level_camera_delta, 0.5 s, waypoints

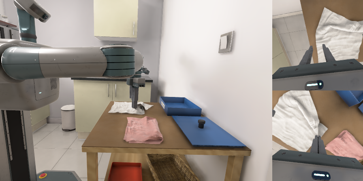R -1 232 775, 0 100 0, 52 0 -86, 2. L -27 222 991, 1 100 0, 1 0 -100, 44. Base. Camera 278, 1 18 98, 100 -4 0

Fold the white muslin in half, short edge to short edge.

R596495494500479500498 L500500500500501501500 B500500500
